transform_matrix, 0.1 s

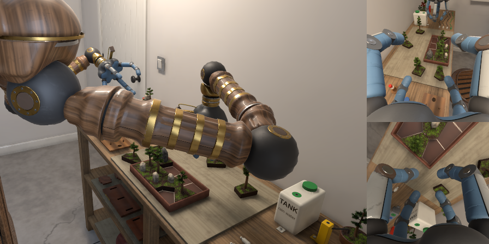R 600 -142 213, 0 0 -100, 100 -3 0, 60, tips 0 -40 178, 40 0 178, 0 40 178, -40 0 178. L 538 384 337, 22 -91 -34, -63 -40 67, 131, tips 0 76 179, 76 0 179, 0 -75 179, -76 0 179. Base. Camera -12 -808 690, 56 74 -38, 81 -58 6
right matrix: 0.027 1.000 0.001 0.600 1.000 -0.027 0.005 -0.142 0.005 0.001 -1.000 0.213; gripper: 0.060; thumb: 0.000 -0.040 0.178; index: 0.040 0.000 0.178; middle: 0.000 0.040 0.178; ring: -0.040 0.000 0.178
left matrix: 0.744 -0.630 0.222 0.538 -0.066 -0.400 -0.914 0.384 0.665 0.666 -0.339 0.337; gripper: 0.131; thumb: 0.000 0.076 0.179; index: 0.076 0.000 0.179; middle: 0.000 -0.075 0.179; ring: -0.076 0.000 0.179
base: 0.000 0.000 0.000

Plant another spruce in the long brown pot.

right matrix: 0.268 0.963 0.006 0.641 0.963 -0.268 0.005 -0.159 0.006 0.004 -1.000 0.217; gripper: 0.052; thumb: 0.000 -0.037 0.178; index: 0.037 0.000 0.177; middle: 0.000 0.036 0.177; ring: -0.036 0.000 0.177
left matrix: 0.744 -0.630 0.221 0.538 -0.067 -0.400 -0.914 0.384 0.665 0.666 -0.340 0.337; gripper: 0.132; index: 0.075 0.000 0.180; middle: 0.000 -0.076 0.179
